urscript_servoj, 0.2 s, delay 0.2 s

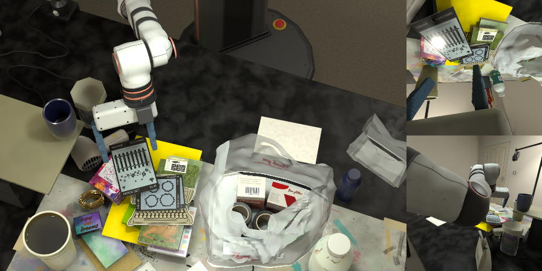R joints 21 59 86 55 -79 5, 493 -505 151, 49 -7 -87, 16 99 0, 96. Torso joints 710. Camera 1142 -667 1469, -42 19 -89, 42 91 -1
servoj([0.3653, 1.0247, 1.5058, 0.9557, -1.3816, 0.0938])
rq_move(0)
set_torso([0.710])

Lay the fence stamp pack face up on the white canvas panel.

servoj([0.3878, 1.0373, 1.5150, 0.9656, -1.4085, 0.0992])
set_torso([0.663])
